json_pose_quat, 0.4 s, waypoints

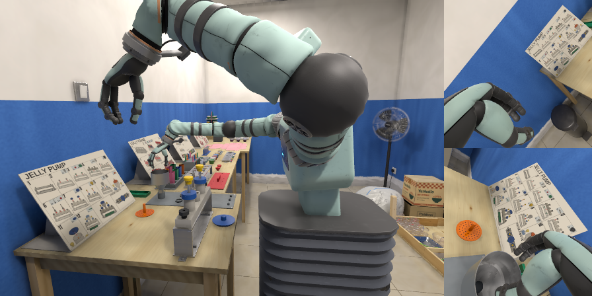R 673 -279 176, 0 1 -100, 77 64 0, 53, tips 13 7 105, 18 73 106, 4 72 105. L 436 388 446, 1 1 -100, -100 9 0, 20, tips 12 -23 104, 17 -56 106, 3 -55 105. Base. Camera 190 802 467, 15 -97 -18, -99 -15 -2
{"right": {"position": [0.673, -0.279, 0.176], "rotation": [0.003, -0.424, -0.906, -0.002], "gripper": 0.053, "thumb": [0.013, 0.007, 0.105], "index": [0.018, 0.073, 0.106], "middle": [0.004, 0.072, 0.105]}, "left": {"position": [0.436, 0.388, 0.446], "rotation": [0.004, -0.673, 0.739, 0.000], "gripper": 0.020, "thumb": [0.012, -0.023, 0.104], "index": [0.017, -0.056, 0.106], "middle": [0.003, -0.055, 0.105]}, "base": [0.000, 0.000, 0.000]}

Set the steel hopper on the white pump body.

{"right": {"position": [0.675, -0.282, 0.163], "rotation": [-0.001, -0.424, -0.905, -0.002], "gripper": 0.081, "thumb": [0.013, -0.018, 0.100], "index": [0.018, 0.096, 0.100], "middle": [0.004, 0.097, 0.101]}, "left": {"position": [0.435, 0.388, 0.447], "middle": [0.003, -0.056, 0.105]}}
